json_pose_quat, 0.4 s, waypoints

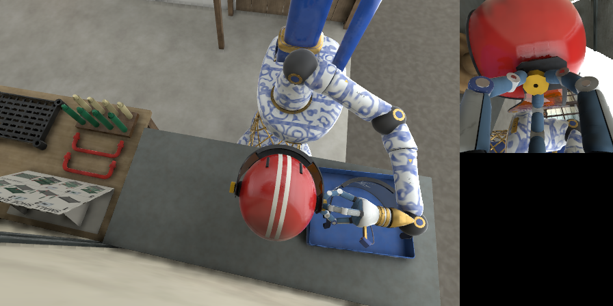R 476 139 205, -2 -100 0, -65 1 76, 27, tips 0 -23 145, 19 10 145, -16 12 145. Base. Camera 665 -84 1012, -35 -11 -93, -20 98 -4
{"arm": {"position": [0.476, 0.139, 0.205], "rotation": [0.666, 0.662, -0.250, 0.237], "gripper": 0.027, "thumb": [0.000, -0.023, 0.145], "index": [0.019, 0.010, 0.145], "middle": [-0.016, 0.012, 0.145]}, "base": [0.000, 0.000, 0.000]}

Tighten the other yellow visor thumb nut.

{"arm": {"position": [0.478, 0.143, 0.204], "rotation": [0.665, 0.661, -0.253, 0.238], "gripper": 0.031, "thumb": [0.000, -0.025, 0.144], "index": [0.021, 0.011, 0.145], "middle": [-0.018, 0.014, 0.145]}}
